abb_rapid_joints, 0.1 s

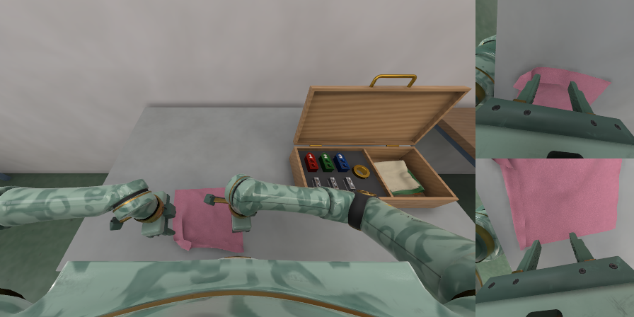R joints 43 16 -80 117 84 -122 38, 265 4 50, 0 10 -100, 100 8 1, 56. L joints 57 62 -95 137 -157 88 -25, 255 217 50, 1 -7 -100, 98 18 0, 56. Torso joints 385. Base. Head 0 54. Camera 123 1 592, 58 0 -81, 0 -100 0
T_ROB_R: MoveAbsJ [43.1,16.2,-79.9,117.2,84.3,-122.5,37.6], vmax, fine, tool0;
T_ROB_R: g_MoveTo 56.5;
T_ROB_L: MoveAbsJ [56.8,61.7,-95.2,136.9,-157.1,87.8,-24.9], vmax, fine, tool0;
T_ROB_L: g_MoveTo 55.7;
Set_torso [385.3];
Set_base [0.0,0.0,0.0];
Set_head [0.1,54.4];

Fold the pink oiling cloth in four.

T_ROB_R: MoveAbsJ [45.3,12.1,-81.7,112.5,87.9,-127.4,40.6], vmax, fine, tool0;
T_ROB_L: MoveAbsJ [58.0,58.3,-95.9,134.4,-158.1,92.0,-24.6], vmax, fine, tool0;
Set_torso [384.5];
Set_head [0.0,54.4];
